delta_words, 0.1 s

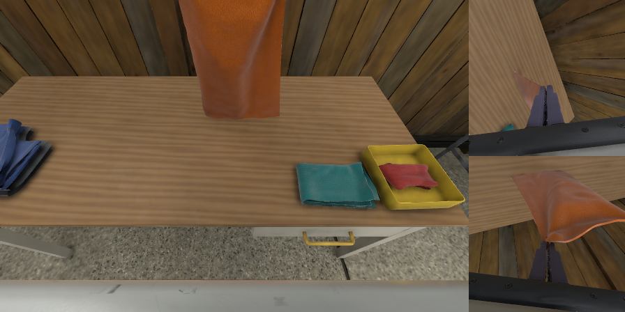R 111 93 517, -19 74 64, -92 -37 15, 4. L -135 92 514, 18 83 53, 22 -56 80, 3. Base. Head 0 55. Camera 1351, 0 81 58, 100 0 0

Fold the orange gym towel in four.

R left 11 down 4 away 9 cw 2 tipleft 1 close 2 L left 14 down 4 away 10 cw 2 tipleft 2 close 1 B500500500
